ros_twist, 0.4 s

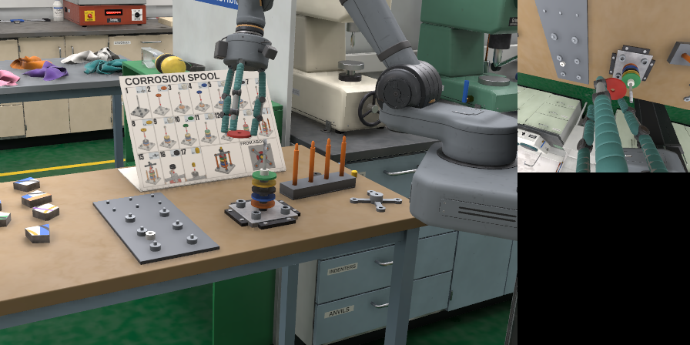R 573 -32 1012, -5 38 -92, 15 -91 -39, 62. Camera -2 1298 1401, 34 -88 -32, -93 -37 3

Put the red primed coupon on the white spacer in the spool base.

twist: {linear: {x: -0.014, y: -0.015, z: 0.010}, angular: {x: -0.01, y: 0.00, z: 0.10}}
gripper: {position: 0.060}
